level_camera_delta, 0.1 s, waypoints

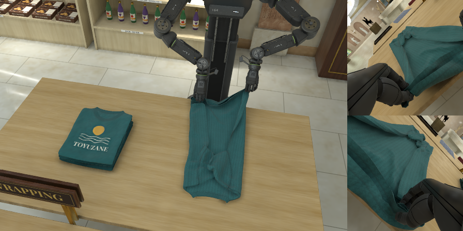R 175 1216 1342, 2 99 13, -15 14 -98, 13, tips 13 26 105, 17 51 105, 4 52 105, -10 55 102, -24 47 92. L 417 1140 1327, 0 100 0, 25 0 97, 0, tips 13 -34 105, 18 -43 106, 4 -40 106, -11 -38 102, -23 -40 92. Base. Camera 2055, 1 71 70, 100 -1 0

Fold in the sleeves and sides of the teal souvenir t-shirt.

R499500494498500500487t500508500i500491500m500492500r500490500l501493500 L500500500501502500500t505463478i496522488m500511494r500500500l500500500 B499500500
